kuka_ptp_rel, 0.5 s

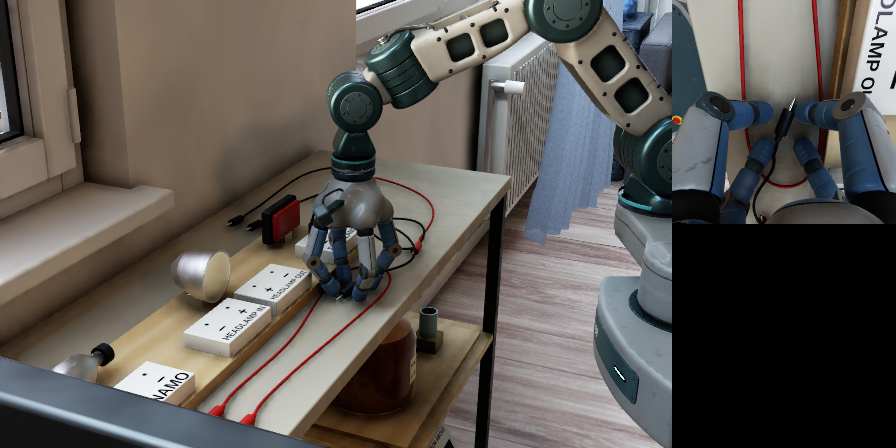R joints 89 -94 33 90 0 57 75, 493 -129 20, 0 0 -100, 35 -94 0, 36, tips 0 -28 157, 28 0 157, 0 27 158, -28 0 157. Torso joints 436. Base. Camera 517 1042 576, 0 -93 -37, -100 0 0

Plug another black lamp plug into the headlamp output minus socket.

PTP_REL {A1 -1.10, A2 2.21, A3 -5.94, A4 -1.32, A5 -0.02, A6 7.27, A7 -1.09}
GRIP(28.2)
SET_thumb({thumb_x 0.0, thumb_y 3.2, thumb_z -0.6})
SET_index({index_x -4.1, index_y 0.0, index_z -0.8})
SET_middle({middle_x 0.0, middle_y -4.7, middle_z -0.8})
SET_ring({ring_x 4.8, ring_y 0.0, ring_z -0.6})
